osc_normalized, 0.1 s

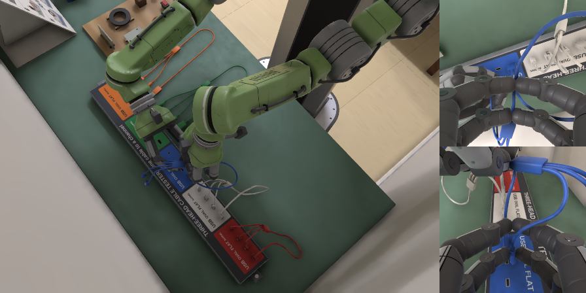R 618 -32 76, 29 87 -41, 95 -30 3, 0, tips 18 -7 146, 18 7 146, -18 9 146, -18 -10 146. L 606 12 138, 12 -9 -99, 57 82 0, 0, tips 18 8 131, 18 -5 132, -18 -7 132, -18 7 132. Base. Camera 829 185 980, -32 -17 -93, -61 79 6

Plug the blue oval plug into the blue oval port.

[-0.009, 0.011, -0.006, 0.000, 0.008, 0.019, 1.00, 0.000, 0.000, 0.000, 0.000, 0.000, 0.000, 0.000, 0.000, 0.000, 0.000, 0.000, 0.000, 0.000, 0.000, 0.000, 0.000, 0.000, 0.000, 1.00, 0.000, 0.000, 0.000, 0.000, 0.000, 0.000, 0.000, 0.000, 0.000, 0.000, 0.000, 0.000, 0.000, 0.000, 0.000]
